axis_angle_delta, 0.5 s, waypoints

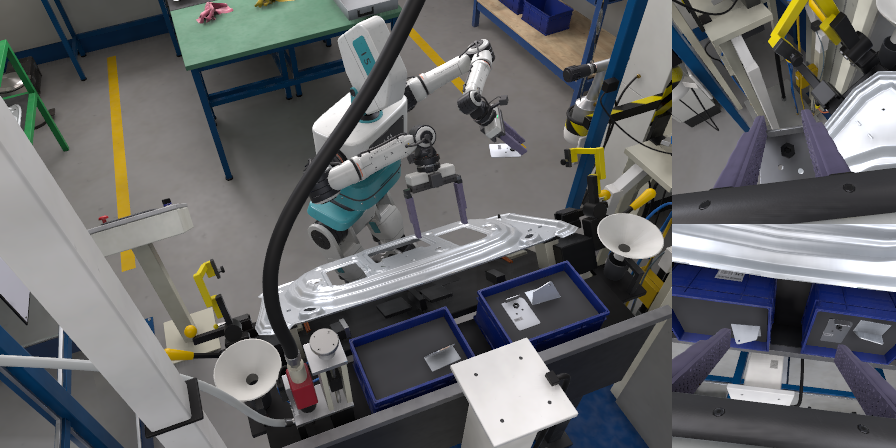R 500 -254 350, 45 -31 -84, 57 82 0, 128. L 502 278 268, 61 38 -69, 53 -85 0, 43. Base. Camera 985 -1183 1492, -47 50 -73, 79 61 -10

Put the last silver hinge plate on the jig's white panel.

right position: 6.6 1.9 -5.1; rotation: 0.54 0.74 0.40 1.1; gripper: 9.8
left position: 0.0 0.0 0.0; gripper: 3.3
base: 0.0 0.0 0.0
